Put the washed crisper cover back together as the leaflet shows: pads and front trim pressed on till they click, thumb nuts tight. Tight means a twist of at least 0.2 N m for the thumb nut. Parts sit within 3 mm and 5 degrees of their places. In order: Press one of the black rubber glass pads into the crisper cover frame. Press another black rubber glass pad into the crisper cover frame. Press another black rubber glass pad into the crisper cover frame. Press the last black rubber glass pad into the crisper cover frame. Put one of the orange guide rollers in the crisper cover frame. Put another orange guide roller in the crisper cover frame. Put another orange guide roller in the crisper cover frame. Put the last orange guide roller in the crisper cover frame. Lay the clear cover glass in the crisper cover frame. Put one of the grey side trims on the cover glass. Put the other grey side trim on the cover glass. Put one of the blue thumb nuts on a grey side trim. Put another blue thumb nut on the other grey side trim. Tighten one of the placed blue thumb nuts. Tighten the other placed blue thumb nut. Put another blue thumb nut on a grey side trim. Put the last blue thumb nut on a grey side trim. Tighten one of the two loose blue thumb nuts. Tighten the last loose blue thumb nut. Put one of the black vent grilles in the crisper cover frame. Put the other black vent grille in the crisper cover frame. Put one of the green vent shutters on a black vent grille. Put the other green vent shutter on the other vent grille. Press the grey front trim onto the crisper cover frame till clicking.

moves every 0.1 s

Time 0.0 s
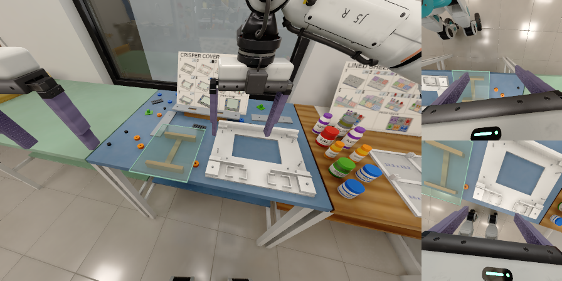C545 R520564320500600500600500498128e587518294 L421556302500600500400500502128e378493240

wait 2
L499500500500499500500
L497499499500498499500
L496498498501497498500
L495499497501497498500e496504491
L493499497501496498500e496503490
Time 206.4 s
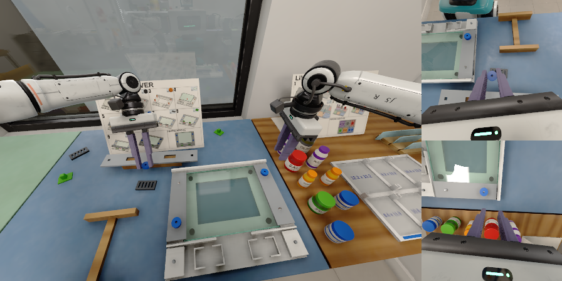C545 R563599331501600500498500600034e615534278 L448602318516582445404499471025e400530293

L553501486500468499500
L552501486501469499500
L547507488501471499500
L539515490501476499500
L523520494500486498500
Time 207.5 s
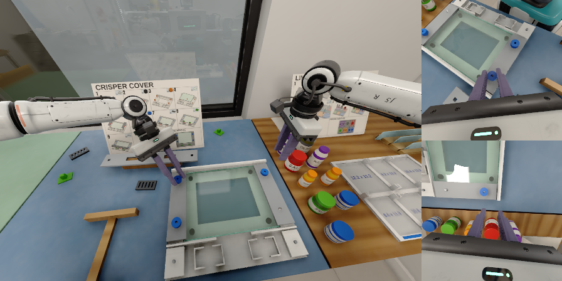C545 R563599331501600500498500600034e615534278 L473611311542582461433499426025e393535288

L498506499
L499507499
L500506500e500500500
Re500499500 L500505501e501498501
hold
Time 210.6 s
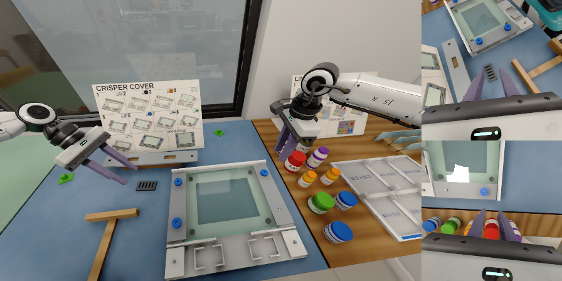C545 R563600331500600500498500600034e616534278 L431605314561578488480501402042e367536252

L459500535499477495500
L459500537500477496500
L459500537500476496500
L460500536501476495500
L460500536502477495500
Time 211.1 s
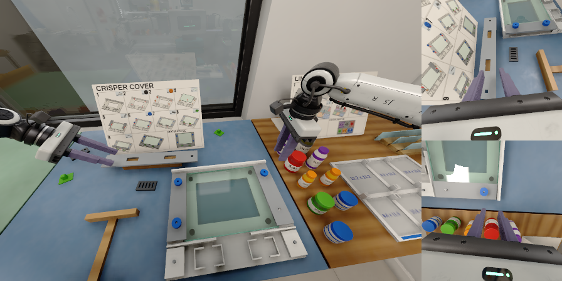C545 R563600331501600500498500600034e615534278 L408605334568572517525500403042e366538250

L459501536502477496500e500500502
L459501536502476496500e500499504
L460500536503476496500
L460500537503476496500
L460500538504476497500e503510504
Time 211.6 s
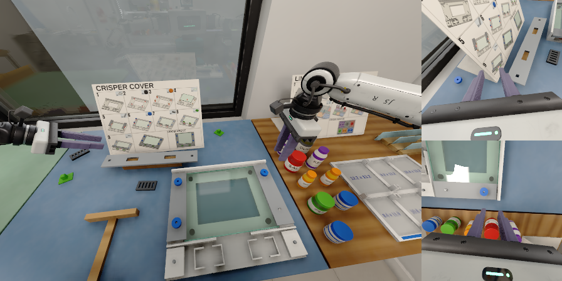C545 R563600331501600500498500600034e615534278 L385605354559565549564500423042e367539252

L462500538504476497500e503513503
L468500542503473498500e503512503
L477500547503470498500e503510506
L492500548503471499500e504505511
L504501544502474500500
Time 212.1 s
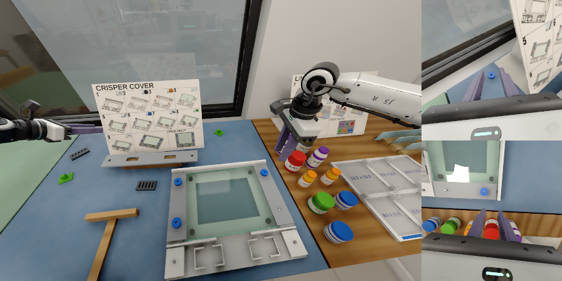C545 R563600331501600500498500600034e615534278 L370605375533560573592499460042e369545257

L507506528502484500500
L505513510
L501513501
hold
hold
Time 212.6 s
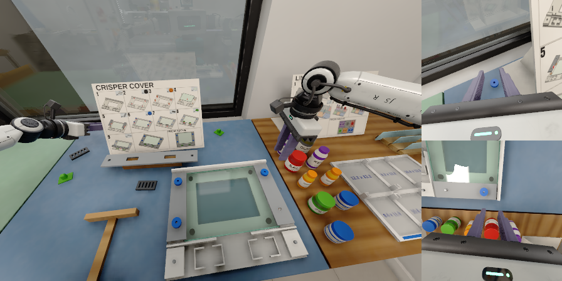C545 R563599331501600500498500600034e616534278 L372609385518558579598499478042e371545261

hold
hold
L500500500500499500500
L501505500
L501514499499500501500
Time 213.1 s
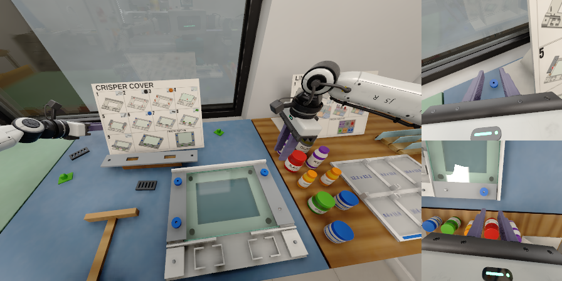C545 R563599331501600500498500600034e615534278 L373610385518558580598499479042e371545261

L500521499
L500521500
L500519500
L500515499
L500510499
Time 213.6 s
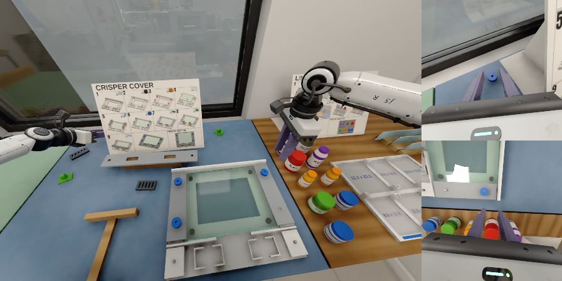C545 R563599331501600500498500600034e615534278 L372620384517559579598500478042e373551263

L500504500
hold
hold
L500500500500499500460
L500500500500499500460
